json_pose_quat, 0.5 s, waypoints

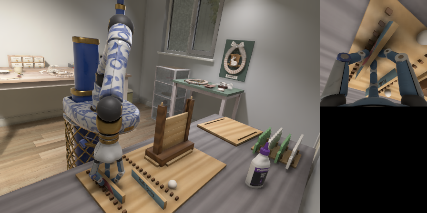R 462 -227 836, -1 -1 -100, -1 100 0, 22, tips 0 -20 145, 16 9 145, -16 9 145. Base. Camera 908 -501 1277, -64 71 -31, 71 69 11
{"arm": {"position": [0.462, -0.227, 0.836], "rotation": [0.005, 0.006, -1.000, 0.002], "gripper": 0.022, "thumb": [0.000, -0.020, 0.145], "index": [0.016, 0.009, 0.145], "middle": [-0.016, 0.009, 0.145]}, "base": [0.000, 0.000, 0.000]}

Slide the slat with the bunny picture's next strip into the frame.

{"arm": {"position": [0.462, -0.226, 0.835], "gripper": 0.000, "thumb": [0.000, -0.010, 0.143], "index": [0.005, 0.003, 0.141], "middle": [-0.003, 0.002, 0.141]}}
